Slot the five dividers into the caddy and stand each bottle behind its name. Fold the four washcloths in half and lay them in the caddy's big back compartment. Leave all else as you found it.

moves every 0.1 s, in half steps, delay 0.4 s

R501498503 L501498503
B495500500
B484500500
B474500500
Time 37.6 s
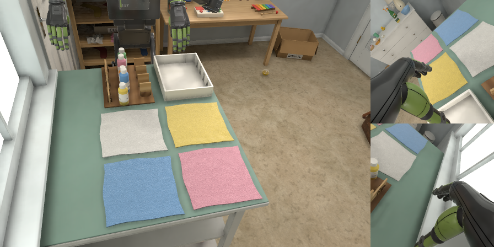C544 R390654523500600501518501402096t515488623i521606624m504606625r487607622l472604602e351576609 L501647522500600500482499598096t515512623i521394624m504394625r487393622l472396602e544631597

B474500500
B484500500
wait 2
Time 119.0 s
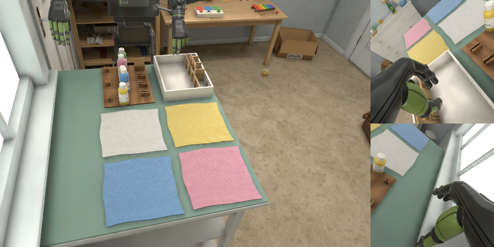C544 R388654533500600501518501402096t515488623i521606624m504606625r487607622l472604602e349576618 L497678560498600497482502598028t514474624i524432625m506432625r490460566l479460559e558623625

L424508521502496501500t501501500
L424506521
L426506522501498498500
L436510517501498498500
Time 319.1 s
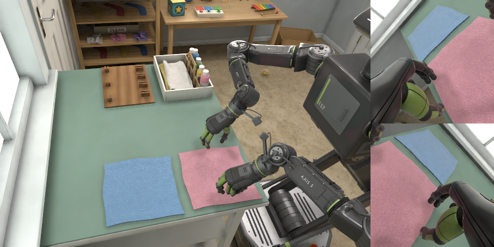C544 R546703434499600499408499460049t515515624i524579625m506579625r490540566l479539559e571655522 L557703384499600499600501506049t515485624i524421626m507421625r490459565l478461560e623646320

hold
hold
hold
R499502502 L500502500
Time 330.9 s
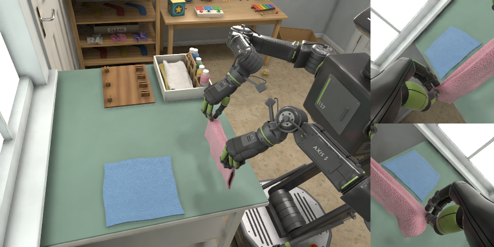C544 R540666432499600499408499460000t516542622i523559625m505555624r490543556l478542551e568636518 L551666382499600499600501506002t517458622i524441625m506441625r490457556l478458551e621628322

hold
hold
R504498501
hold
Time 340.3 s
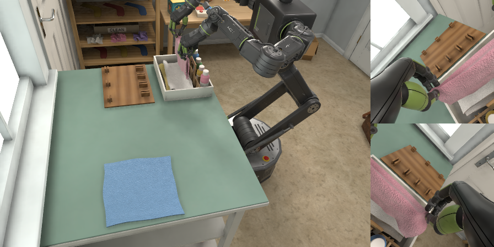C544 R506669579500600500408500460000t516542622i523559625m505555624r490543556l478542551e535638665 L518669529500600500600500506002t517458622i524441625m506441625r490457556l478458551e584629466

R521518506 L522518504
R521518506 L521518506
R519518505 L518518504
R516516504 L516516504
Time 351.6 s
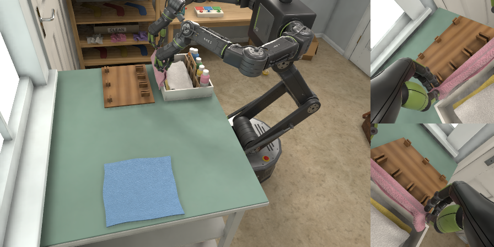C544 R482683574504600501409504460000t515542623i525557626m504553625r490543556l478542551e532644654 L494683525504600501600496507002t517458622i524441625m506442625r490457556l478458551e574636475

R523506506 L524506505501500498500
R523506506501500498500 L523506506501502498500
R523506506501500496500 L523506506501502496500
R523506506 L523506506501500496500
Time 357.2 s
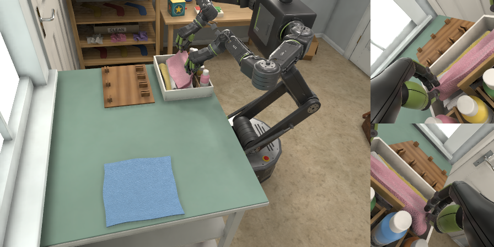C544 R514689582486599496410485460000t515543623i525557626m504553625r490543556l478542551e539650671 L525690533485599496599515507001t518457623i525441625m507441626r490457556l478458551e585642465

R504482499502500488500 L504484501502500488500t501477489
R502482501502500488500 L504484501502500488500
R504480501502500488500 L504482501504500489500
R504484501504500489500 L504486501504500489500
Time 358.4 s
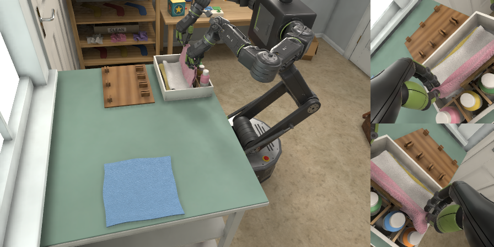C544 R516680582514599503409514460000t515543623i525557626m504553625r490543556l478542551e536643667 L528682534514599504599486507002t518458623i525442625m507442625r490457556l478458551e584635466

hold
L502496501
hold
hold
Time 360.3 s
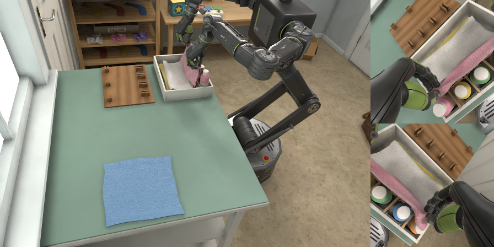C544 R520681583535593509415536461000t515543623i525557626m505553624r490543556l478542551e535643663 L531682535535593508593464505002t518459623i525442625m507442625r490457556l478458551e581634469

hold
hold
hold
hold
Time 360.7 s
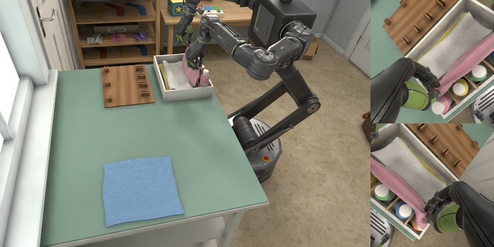C544 R520681583540591509417540462000t515543623i524557626m505553624r490543556l478542551e535643663 L532682535540591510591460504002t518459623i525442625m507442625r490457556l478458551e581634469

hold
R502500501 L502500501
R500504500 L500504500
R498508499 L498508499
R496508499 L496510499
R496510499 L496512499
R496510499 L496512499
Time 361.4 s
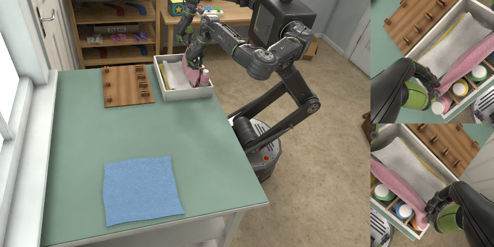C544 R520681583539591509417540462000t515543623i524557626m505553624r490543556l478542551e535643663 L532683535540591510591460504002t518459623i525442625m507442625r490457556l478458551e581635469

R496508501 L496510499
R494506500 L494510498
R492506499 L492508497
R490506498e499496497 L491508497
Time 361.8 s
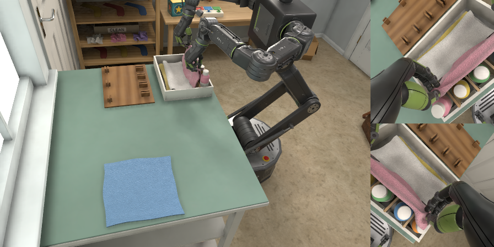C544 R519684583540591509417540462000t515543623i524557626m505553624r490543556l478542551e535644662 L531686534540591510591460504002t518459623i525442625m507442625r490457556l478458551e580636469

R490506498 L490508498
R490506498 L490508498
R489506496 L489506496
R487506495501500498500 L487506495
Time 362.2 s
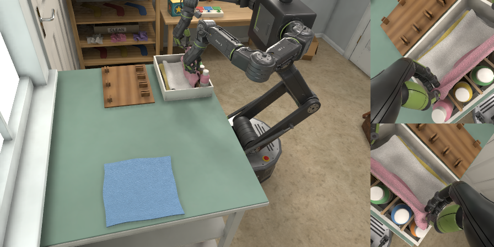C544 R517686583540591509417540462000t515543623i524557626m505553624r490543556l478542551e535645662 L529688534540591510591460504002t518459623i525442625m507442625r490457556l478458551e580637470

R484508496 L484506496501500498500
R482508496501500498500 L484508496
R482506496501500498500 L484506496501500498500
R482506496501500498500 L484506496501500498500
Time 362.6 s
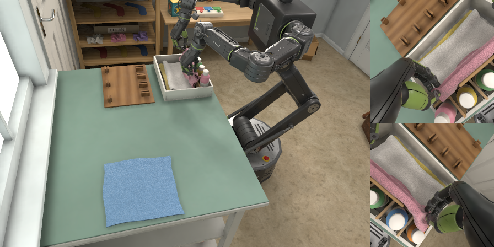C544 R514687582540591509417540462000t515543623i524557626m505553624r490543556l478542551e534645661 L526690533540591510591460504002t518459623i525442625m507442625r490457556l478458551e579638470

R482508496501500498500 L484506496501500496500
R482510496501500498500 L485508494
R482510496501500498500 L485508494499500497500
R482510496501500498500 L484508496499500497500
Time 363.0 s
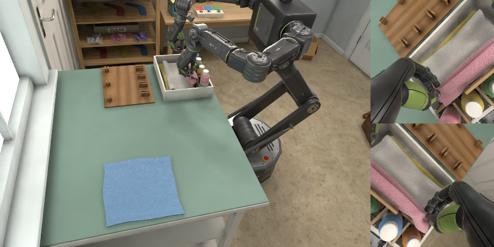C544 R509689581542590510418542462000t515543623i524557626m505553624r490543556l478542551e533646658 L522692532542590510591458504002t518459623i525442625m507443625r490457556l478458551e577639472

R482510496501500496500 L484508496501500498500
R482512498 L484508496501500498500
R482512496 L486508497501500498500
R484512496500500500500 L489508496
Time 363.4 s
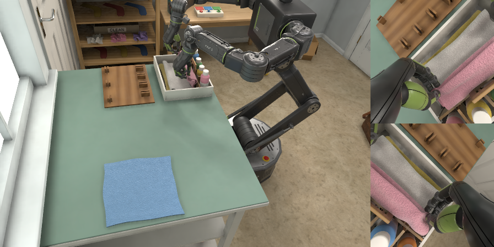C544 R506692580543589510419544462000t515543623i524557626m505553624r490543556l478542551e533647656 L519694531544589510590456504002t518459623i525442625m507443625r490457556l478458551e576640474

R486510497 L489508496
R488510498 L488508498e493496508
R488512498 L490510498e490498511
R488512498 L491508497
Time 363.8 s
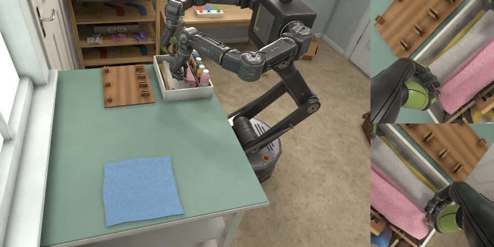C544 R502695579545589511419546462000t515543623i524557626m505553624r490543556l478542551e532648653 L515696531545588511589454504002t518459623i525442625m507443625r490457556l478458551e574641476

R490510498 L491506497
R492510497 L492508497
R492506497500500500500 L494506498
R494506498 L494504498
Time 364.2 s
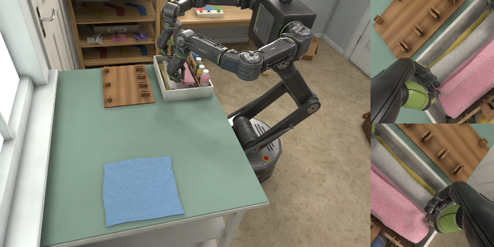C544 R498698578545589511420546462000t515543623i524557626m505553624r490543556l478542551e532649650 L512699530545588511589454504002t518459623i525442625m507443625r490457556l478458551e572642478

R496506501 L496504499
R496506501 L496504501
R496504499 L496504499
R498502499 L498502499
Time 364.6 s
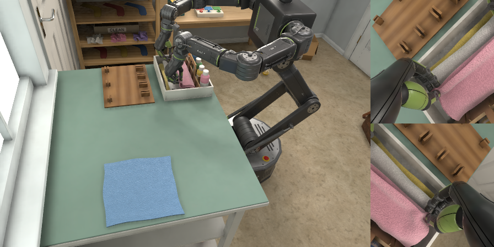C544 R496700577546588511420546462000t515543623i524557626m505553624r490543556l478542551e532650649 L510700529545588511589454504002t518459623i525442625m507443625r490457556l478458551e572643478

hold
hold
hold
Rt503522490i497486495m501490495r500500501 Lt500482492i497510496m499510495
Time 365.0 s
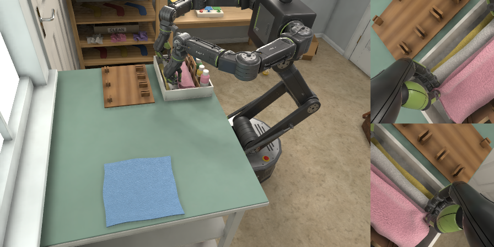C544 R495701577545588511420546462000t515543623i524557626m505553624r490543556l478542551e531651648 L509702529545588511589454504002t518459623i525442625m507443625r490457556l478458551e571643479

Rt502512496i499491497m501495498r500499502l500499501 Lt499486495i498508498m499508497
R500498500t500498500i500499499m501503500r500498507l501498506 L500498500t499488495i498507497m499507497r500500501
Rt500493501i500501499m500506500r500498508l500498505 Lt499495498i499504499m499504499r500502503l501502502
R500498500t499492501i499502499 L500496500t498502500i499501500m499500500r500501505l500501505
Rt499493501m500504501r500500504l500500502 Lt498505500i500499500m500499500r500501505l500502505
Rt500495500i500503500m500503500r500500502 Lt498507501i500497500m501496501r500501504l500501504
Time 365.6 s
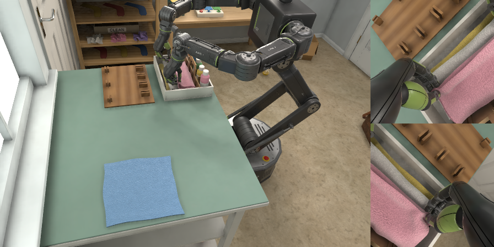C544 R495702577545588511420546462000t516542624i524557626m506553625r490542558l478541552e531651648 L509702529545588511589454504002t517460624i524442625m506443625r490457556l478458551e571643479

R502496501t500498500m500502500l501500502 Lt498506501m501496501r500500502l500500502
R500496500t500497500i500504501m500504500 L500498500t499506500i500495500m501494500r500500502l501500502
Rl500500502 L498496499t500503500i500497500m500497500r500500502
R500496500t500495500i500505500m500505500 Lt500504500i500496500m500496500r500500502l501500502
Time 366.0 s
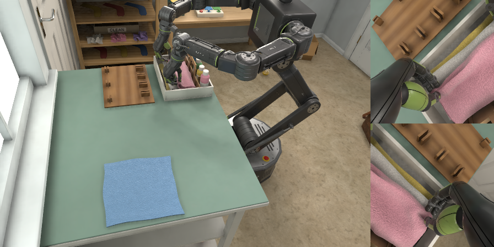C544 R494702577545588511420546462010t515534625i523559625m506559625r490540565l478539557e531651648 L508701529545588511589454504007t516464624i524442625m506442625r490459561l478460556e571643479

R498496499m500503500 L500496500i500497500r500500502
R498494499t500495500i500505500m500505500 L500496500t500504500i500495500m500495500
L498494499t500503500r500501501
R498494499t500497500i500503500m500503500 L498492499t500504500i500497500m500496500
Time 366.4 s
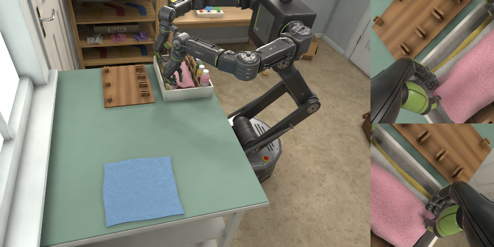C544 R494701577545588511420546462016t515531624i523563626m506563625r490540566l479539559e531651647 L508701529545588511589454504018t515470624i524437625m507437625r490459564l479461558e571643480

R496490499 L498490499t500502500
R496484499499500502500t500497500i500502500m500502500 L494486500499500502500t500503500i500498500m500498500
R494482498499500504500 L492482499499500504500
R492480499500500506500t500497500i500503500m500503500 L492480499499500504500t500503500i500497500m500498500
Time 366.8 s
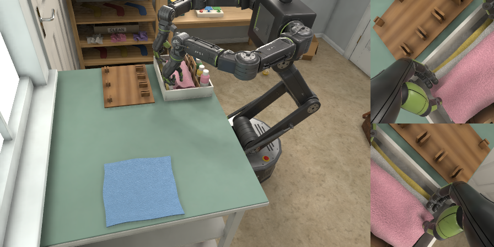C544 R493701577545588511420546462027t515526624i523568626m506568625r490540566l478539560e531650647 L507701528545588511589454504027t515474625i524432625m507432626r490459566l479461559e570643480

R492478499500500506500m500502500 L492478497499500504500
R492478499499500504500t500498500i500503500m500502500 L491478497498500506500t500502500i500498500m500498500
R492478497499500504500 L491478497500500506500
R492476497497500508500t501497500i500502500m500503500 L490476498499500508500t501503500i500498500m500497500
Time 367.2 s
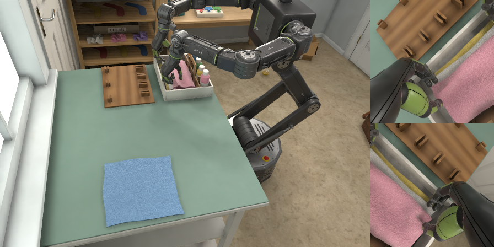C544 R492698576544589510419545462032t515524624i523570625m506570625r490540566l478539560e531649646 L506698528544589511589455504032t515477624i524430625m507430626r490460566l479461559e570642481

R490472498496500511500m500502500 L488472498498500510500i500498500
R487466500496500516500t500497500i500503500m500503500e499480508 L486466497497500514500t500503500i500497500m500497500
R485462499495500519500 L485460494495500519500t500502500
R486458497494500521500t500497500i500503500m500503500 L483458494494500523500t500503500i500497500m500497500
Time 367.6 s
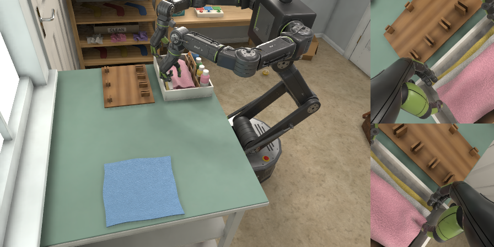C544 R490694576541591510418542462036t514521624i523573625m506572625r490540566l478539560e531647646 L503694528541591510591458504036t514479624i524428625m507428626r490460566l479461559e570640481

R486458497494500521500 L483458494494500523500
R484458496496500522500t500496500i500503500m500503500 L483460494494500521500t500503500i500497500m500497500e507480494
R484460498496500522500 L483460494494500521500e507478494
R487464500494500521500t500498500 L485462494495500519500t500502500
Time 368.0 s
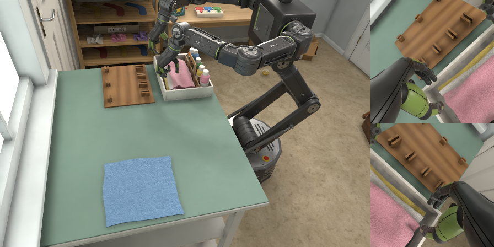C544 R486688575531595507413531461042t515518624i523576625m506576625r490540566l478539560e531644648 L499688527531595508595468505042t515482624i524425625m507424626r490460566l479461559e571637480

R492470499494500517500 L489470496496500516500
R496482501497500509500 L492482497498500510500
R498490499
L502496501499500502500
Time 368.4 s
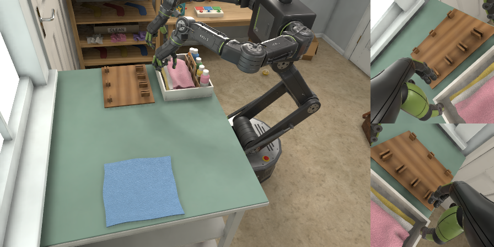C544 R482680574515599504410515460049t515515624i524579625m506579625r490540566l478539560e531641650 L494680525515599503599485506048t515485624i524422625m507421626r490460566l479461559e572633478

hold
hold
B500502500
B501506500
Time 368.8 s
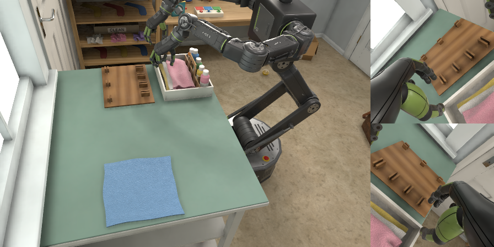C544 R480675574507600501409507460050t515514624i524579625m506579625r490540566l478539560e531640652 L492675524507600502600493507050t515486624i524421625m507421626r490460566l479461559e573632477

B501512500
L501500496 B502519500
B502526500
B503533501
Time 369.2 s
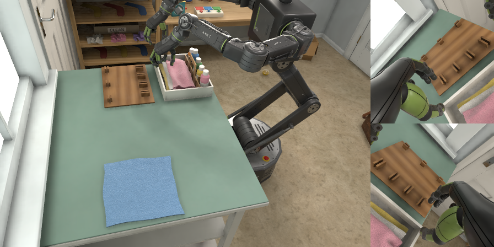C544 R480675574507600501409507460050t515514624i524579625m506579625r490540566l478539560e531640652 L492675524507600501600493507050t515486624i524421625m507421626r490460566l479461559e573632476

B503539501
B504544500
B505548500
B505553501
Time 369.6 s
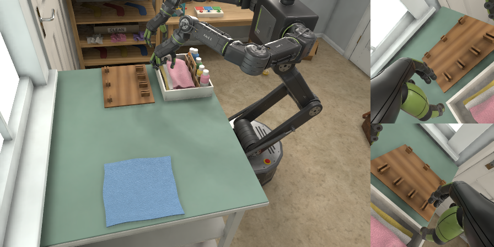C544 R481676567507600501409507460050t515514624i524579625m506579625r490540566l478539560e532640644 L493675517507600501600493506050t515486624i524421625m507421626r490460566l479461559e574632469

B505557501
B505561500
B506564500
B506566501
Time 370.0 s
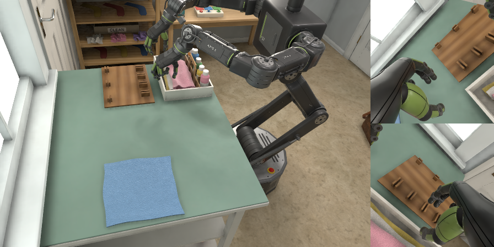C544 R483675548507600501409507459050t515514624i524579625m506579625r490540566l478539560e535640626 L496675498507600501600493507050t515486624i524421625m507421626r490460566l479461559e577632450

B506567501
B506568501
B507568501
B507568501
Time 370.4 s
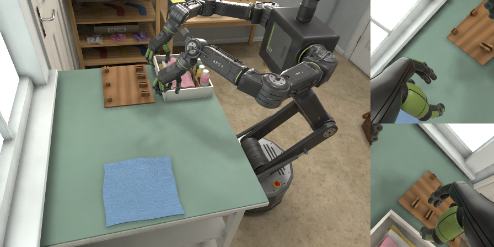C544 R488675518507600501409507459050t515514624i524579625m506579625r490540566l478539560e539640592 L500675468507600501600493507050t515486624i524421625m507421626r490460566l479461559e582632417

B506567500
B506565500
B506563501
B505560501
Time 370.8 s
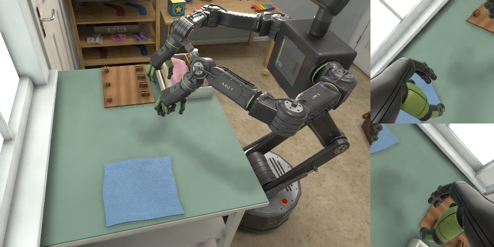C544 R491676492507600501409507459050t515514624i524579625m506579625r490540566l478539560e542640570 L504675442507600502600493507050t515486624i524421625m507421626r490460566l479461559e585632395

B505556500
B505552500
B504547501
B504542501
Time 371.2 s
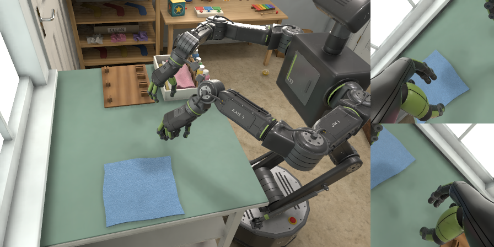C544 R495675463507600501409507459050t515514624i524579625m506579625r490540566l478539560e546640541 L508676413507600502600493507050t515486624i524421625m507421626r490460566l479461559e589632366

B503536500
B503530500
B502524500
B502517500
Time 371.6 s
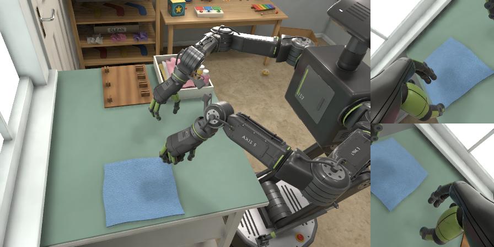C544 R499676437507600502409507459050t515514624i524579625m506579625r490540566l478539560e550640514 L512676387507600502599493507050t515486624i524421625m507421626r490460566l479461559e594632339

B501511500
hold
hold
hold
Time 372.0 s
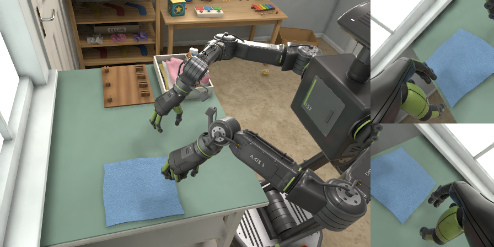C544 R501675426507600502409507459050t515514624i524579625m506579625r490540566l478539560e552640505 L513676376507600502599493507050t515486624i524421625m507421626r490460566l479461559e595632330

R497504501 L497502501
R491510495499500502500 L491510495499500502500
R482522491 L480524491
R474532490501500504500 L470534489499500504500
